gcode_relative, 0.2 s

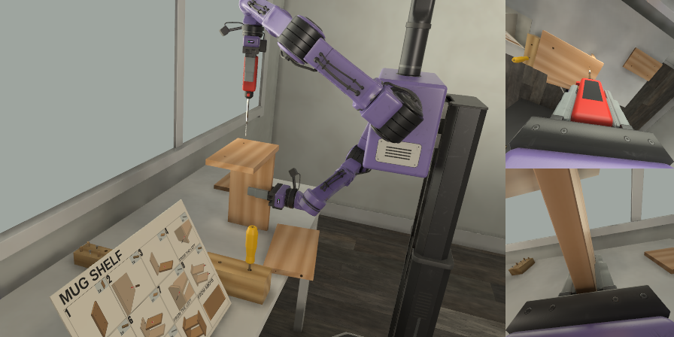R 480 13 902, 100 -3 0, -3 -100 1, 22. L 521 13 1283, 0 0 -100, 26 -97 0, 46. Base. Camera 104 1284 1458, 27 -90 -34, -95 -31 7

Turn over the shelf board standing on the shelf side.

T1 G91 G1 X0.0 Y0.0 Z0.0 A0.0 B0.0 C0.0 S0.2
T2 G91 G1 X3.7 Y1.3 Z-11.3 A0.3 B0.0 C-0.2 S36.0
